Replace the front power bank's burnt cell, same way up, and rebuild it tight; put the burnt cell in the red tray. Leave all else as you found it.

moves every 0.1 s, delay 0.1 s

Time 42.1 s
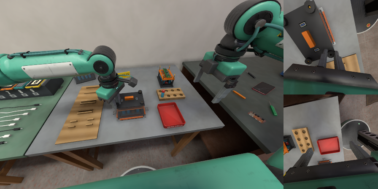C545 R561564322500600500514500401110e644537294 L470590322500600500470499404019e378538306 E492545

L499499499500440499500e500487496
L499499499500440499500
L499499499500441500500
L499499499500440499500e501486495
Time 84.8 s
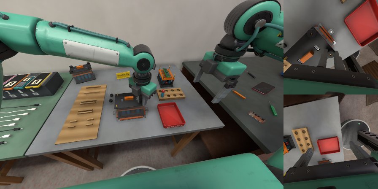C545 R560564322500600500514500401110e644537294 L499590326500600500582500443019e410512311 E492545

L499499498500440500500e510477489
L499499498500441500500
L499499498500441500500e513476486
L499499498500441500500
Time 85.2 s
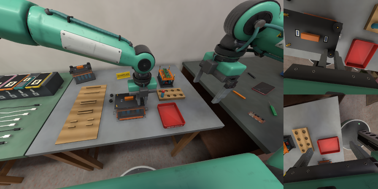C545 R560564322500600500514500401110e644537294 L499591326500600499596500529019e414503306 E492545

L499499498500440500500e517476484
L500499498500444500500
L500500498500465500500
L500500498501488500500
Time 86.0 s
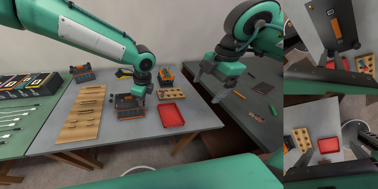C545 R560564322500600500514500401110e644537294 L499590326500600500539500592019e422491298 E492545

hold
hold
L500498499500504500500
L500498498500525500500e493510507
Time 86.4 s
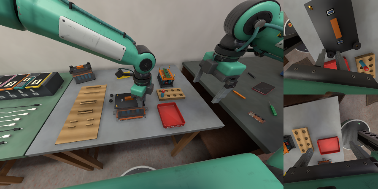C545 R560564322500600500514500401110e644537294 L499591326500600499540501592029e422491298 E492545

L499499499501547500500
L498500499500558500500e483525518
L498500500500559500500
L500499499500560500500e487525516
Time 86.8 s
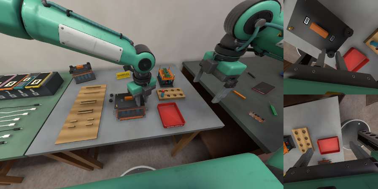C545 R560564322500600500514500401110e644537294 L499590326500600500589500545029e417498303 E492545

L500499498500560500500
L500499499500559500500e491524513
L499500499500559500500
L499500499501560500500e493522511
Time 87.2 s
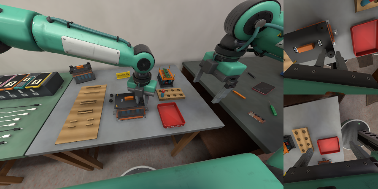C545 R560564322500600500514500401110e644537294 L499590326500600499595500469029e411508309 E492545

L499500499501559500500
L499499499500560501500e496520509
L499499499500560501500
L499499499500560500500e497520508
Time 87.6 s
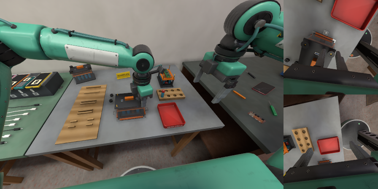C545 R560564322500600500514500401110e644537294 L499590326500600500535500406029e408518314 E492545

L499500499500559500500
L499499499501559500500e498517506
L499500499501559500500
L499499498500560500500
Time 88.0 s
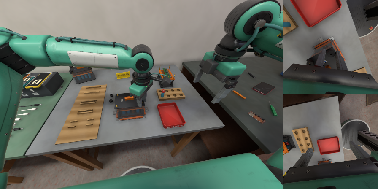C545 R560564322500600500514500401110e644537294 L499590326500600500439500421029e407526317 E492545

L499499499500560500500e500516505
L499500499501560500500
L500500498501559500500
L499499499500559501500e501513504
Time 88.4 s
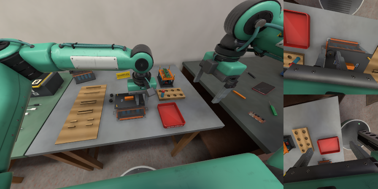C545 R560564322500600500514500401110e644537294 L499590326500600500400500499029e406533319 E492545

L499499499500560501500
L500499499500560500500
L499500499500555500471e500513503
L499499499500535500500
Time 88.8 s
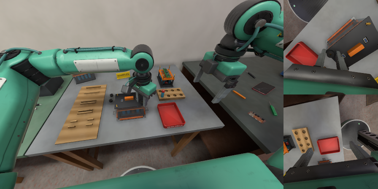C545 R560564322500600500514500401110e644537294 L499590326500600499428500569029e406540321 E492545

L499499499501513500500
hold
L499499499500496500500
L499499499500475500500
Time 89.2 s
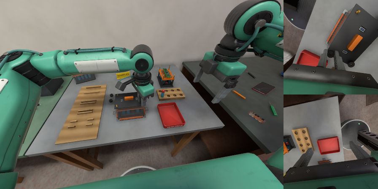C545 R560564322500600500514500401110e644537294 L499590326500600500453500588020e406541321 E492545

L499499499500452500500e499491498
L499499499500442499500e498485496
L499499499500441499500
L499499499500440500500
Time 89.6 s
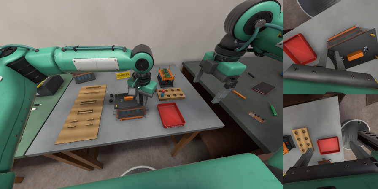C545 R560564322500600500514500401110e644537294 L499590326500600500407500537020e406537320 E492545

L499499499500440500500e500485496
L499499499500440499500
L499499499500441500500
L499499499500441500500e502484495
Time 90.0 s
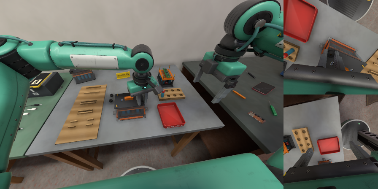C545 R560564322500600500514500401110e644537294 L499590326500600499413500451020e406531318 E492545

L499499499500440500500
L499499499500440500500e503482494
L499499499500440500500
L499499499500440500500e504481493
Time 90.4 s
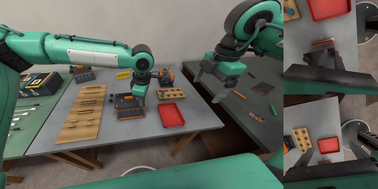C545 R560564322500600500514500401110e644537294 L499590326500600499484499401020e407524316 E492545

L499499499500440500500
L499499498500440500500e505480492
L499499498500441500500
L499499498500440500500e507479491
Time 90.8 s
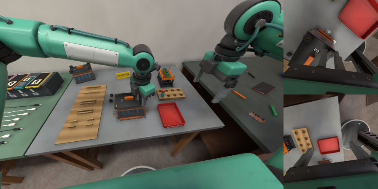C545 R560564322500600500514500401110e644537294 L499590326500600500568500426020e409515312 E492545

L499499498500441500500
L499499498500440499500e510478488
L499499498500441499500
L499499498500441500500e513477487
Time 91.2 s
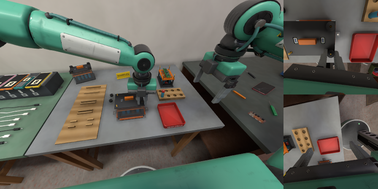C545 R560564322500600500514500401110e644537294 L499590326500600499600500507020e412505308 E492545

L499499498500440500500
L499499498500440500500e517475484
L499499498500444500500
L499499498500465500500
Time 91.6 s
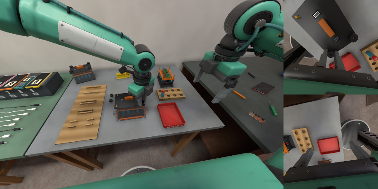C545 R560564322500600500514500401110e644537294 L499590326500600499558500582020e418495301 E492545

L499499499500488500500
hold
hold
L499499499500500500510
L499499499500500500509
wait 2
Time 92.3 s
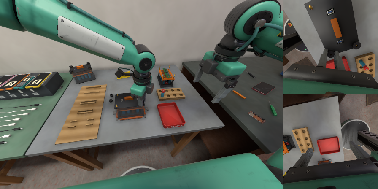C545 R560564322500600500514500401110e644537294 L499590326500600499539500592020e420492299 E492545

hold
hold
L500500499500504500500
L500500498500525500500e495510508
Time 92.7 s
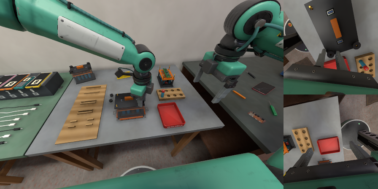C545 R560564322500600500514500401110e644537294 L499590326500600499540500592029e421492299 E492545

L499499498501547500500
L498499499501557500500e484525517
L498499500500560500500
L500499499500559500500e489525516
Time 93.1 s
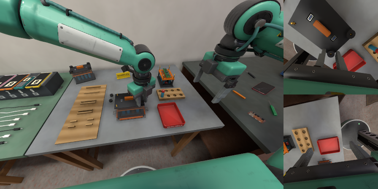C545 R560564322500600500514500401110e644537294 L499590326500600500584500554029e416499304 E492545

L500500499500559500500
L499500498500560501500e492524513
L499499499500560500500
L499499499500559500500e493522510
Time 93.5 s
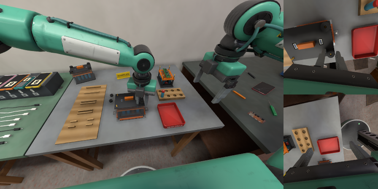C545 R560564322500600500514500401110e644537294 L499590326500600499595500468029e411509310 E492545

L499499499501560500500
L500499499501560500500e496520509
L499500499500559500500
L499500499500560501500e497519508
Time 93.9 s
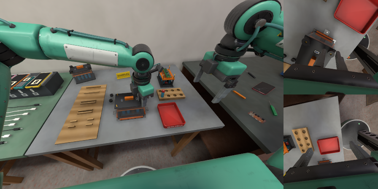C545 R560564322500600500514500401110e644537294 L499590326500600500534500406029e408519314 E492545

L499499499501559501500
L500499499501559500500e498517506
L499500499500560500500
L498500499500559500500e499517505
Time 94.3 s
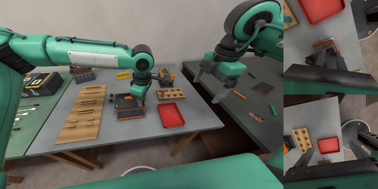C545 R560564322500600500514500401110e644537294 L499590326500600500458500409029e407527317 E492545

L499499499500560500500
L500499499500560500500
L500499499501559500500e501514504
L499499499501560500500
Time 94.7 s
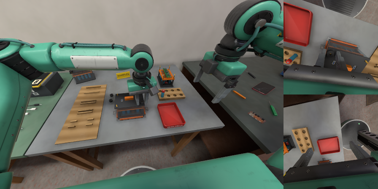C545 R560564322500600500514500401110e644537294 L499590326500600499401500487029e406534319 E492545

L499499498500559501500e500514504
L499500499500560500500
L499500499500556500471e501512503
L499499499500535500500
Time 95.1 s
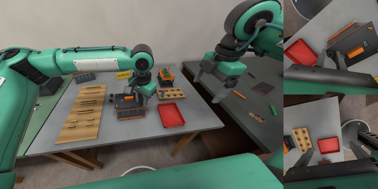C545 R560564322500600500514500401110e644537294 L499590326500600499428500570029e406540321 E492545

L499499499501513500500
hold
L499499499500495500500
L499499499500474500500
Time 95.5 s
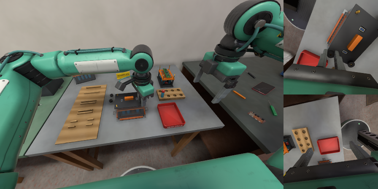C545 R560564322500600500514500401110e644537294 L499590326500600499454501589021e406542321 E492545

L499499499500453500500e500490498
L499499499500442500500
L499499499500440500500e500487497
L499499499500441500500
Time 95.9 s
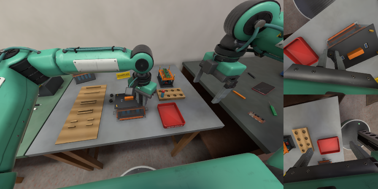C545 R560564322500600500514500401110e644537294 L499591326500600499418500557021e406539320 E492545

L499499499500441499500e501486496
L499499499500441499500
L499499499500441500500e501483495
L499499499500440500500
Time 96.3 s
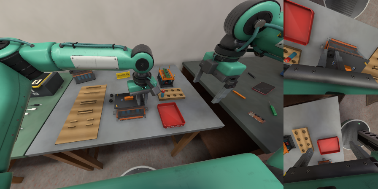C545 R560564322500600500514500401110e644537294 L499590326500600499408500461021e406532319 E492545

L499499499500440500500
L499499499500441500500e502482494
L498499499500440500500
L498499499500440500500
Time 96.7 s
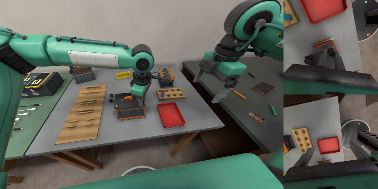C545 R560564322500600500514500401110e644537294 L499590326500600499473499404021e407524316 E492545

L498499499500440500500e504481493
L499499498500440500500
L499499498500440500500e506479491
L499499498500440500500
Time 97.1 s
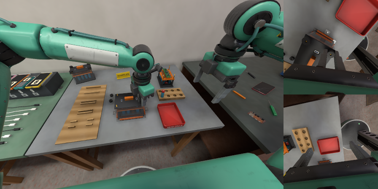C545 R560564322500600500514500401110e644537294 L499590326500600499559499419021e409516313 E492545

L499499498500440500500e508478489
L499499498500440500500
L499499498500441500500e510477488
L499499498500440500500
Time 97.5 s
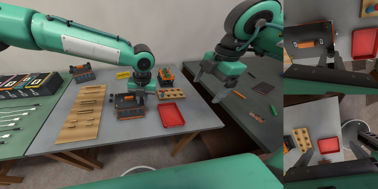C545 R560564322500600500514500401110e644537294 L499590326500600500600500495021e412506308 E492545

L499499498500441500500e514476486
L499499498500440500500
L499499498500444500500e517477485
L499499498500466500500
